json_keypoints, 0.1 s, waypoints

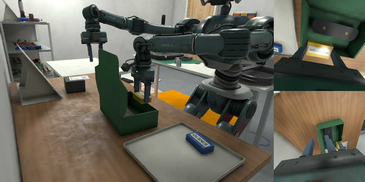R 625 -178 240, 0 26 -97, -100 0 0, 37. L 505 52 119, -1 -1 -100, 0 -100 1, 75. Base. Camera 859 675 399, -44 -83 -34, -89 46 3
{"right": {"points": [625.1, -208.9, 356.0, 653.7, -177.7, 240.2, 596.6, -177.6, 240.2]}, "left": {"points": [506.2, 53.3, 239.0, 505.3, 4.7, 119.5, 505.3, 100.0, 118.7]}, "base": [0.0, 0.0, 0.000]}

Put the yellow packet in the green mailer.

{"right": {"points": [624.3, -207.9, 356.7, 653.1, -176.5, 240.9, 596.0, -176.7, 240.8]}, "left": {"points": [506.3, 53.2, 199.0, 505.4, 9.6, 79.4, 505.2, 95.0, 78.7]}, "base": [0.1, 0.6, 0.000]}
